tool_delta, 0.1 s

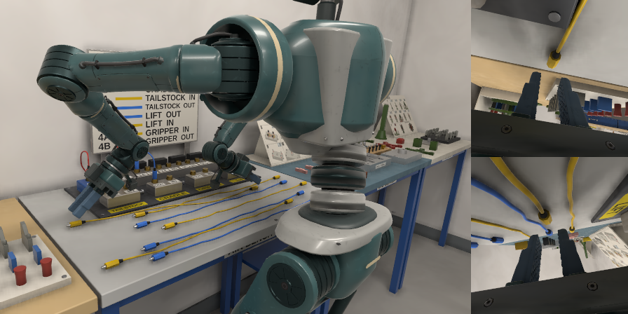R 85 368 1120, 63 55 54, -66 2 75, 23. L -368 365 792, -55 69 -47, 65 1 -76, 23. Base. Camera 408, 1 25 97, 100 -6 0

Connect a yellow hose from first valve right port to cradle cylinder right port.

R513502508501500501500 L511500511501500501500 B500500500
